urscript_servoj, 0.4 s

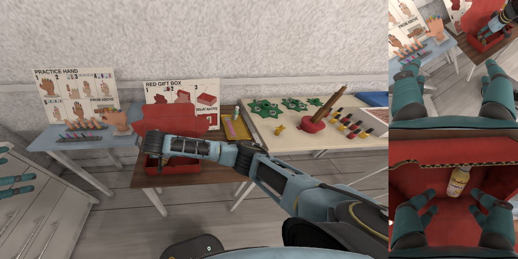R joints 55 8 -72 91 28 -97 -8, 504 24 67, 44 -6 -90, 21 98 3, 62, tips 19 -39 131, 19 39 131, -19 39 131, -19 -39 131. L joints -16 48 55 124 -83 91 -128, 399 385 280, 62 -49 -61, -70 -70 -14, 112, tips 19 66 131, 19 -66 131, -19 -66 131, -19 66 131. Torso joints 684. Base. Head -15 46. Camera 131 -18 586, 67 -18 -72, -26 -97 0
servoj([0.9586, 0.1392, -1.2494, 1.5950, 0.4972, -1.6870, -0.1376]) # right
rq_move(113) # right
set_thumb([0.019, -0.039, 0.131]) # right
set_index([0.019, 0.039, 0.131]) # right
set_middle([-0.019, 0.039, 0.131]) # right
set_ring([-0.019, -0.039, 0.131]) # right
servoj([-0.2846, 0.8434, 0.9565, 2.1670, -1.4489, 1.5855, -2.2292]) # left
rq_move(0) # left
set_thumb([0.019, 0.066, 0.131]) # left
set_index([0.019, -0.066, 0.131]) # left
set_middle([-0.019, -0.066, 0.131]) # left
set_ring([-0.019, 0.066, 0.131]) # left
set_torso([0.684])
set_base([0.000, 0.000, 0.0000])
set_head([-0.2579, 0.7977])

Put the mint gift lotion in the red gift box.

servoj([0.9097, 0.2745, -1.0152, 1.8216, 0.6201, -1.7910, 0.0228]) # right
rq_move(114) # right
set_thumb([0.019, -0.038, 0.132]) # right
set_base([0.000, 0.000, 0.0006])
